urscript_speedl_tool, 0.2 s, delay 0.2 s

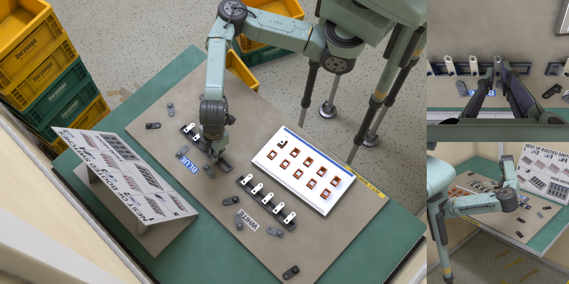R -102 1335 608, -5 100 -4, 70 0 -72, 14. Base. Camera 1376, -7 90 44, 100 8 0

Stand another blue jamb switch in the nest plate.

speedl(in_tool([0.001, 0.002, -0.067, 0.00, 0.00, 0.00]), a=5)
rq_move(239)
set_base([0.000, 0.000, 0.00])
